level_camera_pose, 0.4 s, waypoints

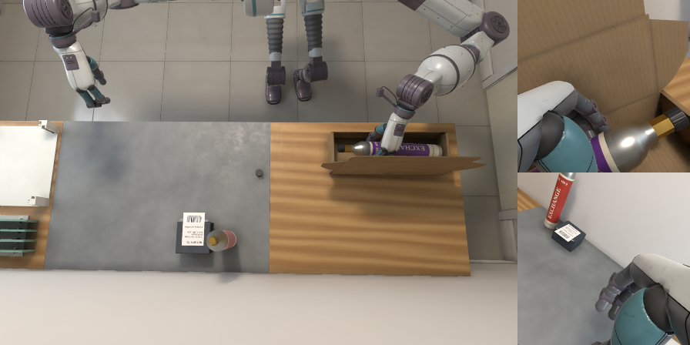R -512 939 447, 0 100 0, 10 0 -100, 42, tips 21 27 153, 34 90 155, 9 89 154. L 384 1158 309, -27 96 -11, 2 12 99, 53, tips 23 -20 154, 33 -94 155, 8 -94 154. Base. Camera 1234, -2 98 19, 100 2 0
R372735362500600500510500400042t500500500i500500500m500500500 L596790327473596489502512599053t500500500i500500500m500500500 B500500500

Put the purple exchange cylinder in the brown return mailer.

Rt500500499m500499499 L596797327478596486502515599038t501461490i498521495m500517496
